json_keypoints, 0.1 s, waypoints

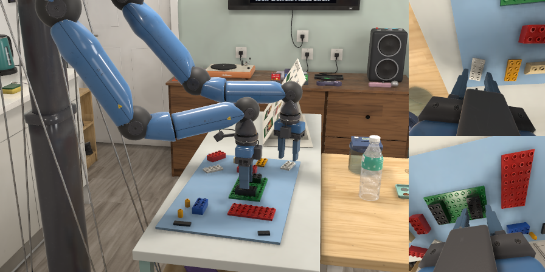R 525 -9 59, 0 0 -100, 0 -100 0, 40. L 623 250 50, 0 0 -100, -97 25 0, 40. Base. Camera 783 -1384 700, -25 91 -33, 96 26 -2
{"right": {"points": [524.1, -9.0, 179.0, 524.6, 20.6, 59.0, 524.5, -39.1, 59.1]}, "left": {"points": [622.7, 250.1, 169.8, 594.1, 258.0, 49.8, 651.8, 243.0, 49.9]}, "base": [0.0, 0.0, 0.000]}

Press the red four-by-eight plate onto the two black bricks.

{"right": {"points": [531.9, -38.5, 189.0, 532.4, -8.3, 69.1, 532.6, -68.1, 68.9]}, "left": {"points": [623.6, 249.3, 169.2, 594.9, 257.2, 49.2, 652.6, 242.2, 49.2]}, "base": [0.3, -0.7, -0.001]}
